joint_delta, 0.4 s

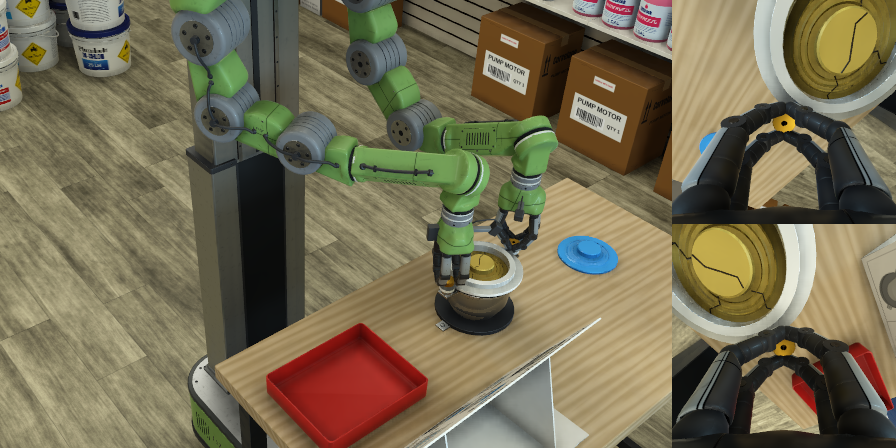R joints -29 8 58 33 137 123 -160, 521 42 976, 0 0 -100, 83 -55 0, 0, tips 19 -2 144, 18 4 145, -18 2 145, -18 -4 146. L joints 5 9 25 81 115 154 143, 523 238 977, 0 0 -100, -84 -54 0, 0, tips 19 7 146, 18 -4 146, -18 -6 146, -18 6 145. Torso joints 831. Base. Camera 1320 -942 2049, -60 52 -60, 64 77 2

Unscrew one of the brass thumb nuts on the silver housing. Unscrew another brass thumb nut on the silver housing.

R500497520471509484419500t499504498i500491496m500490495r500512494 L499511478513493508581501t500493497i500509496m500511495r500491496 T501 B500500500
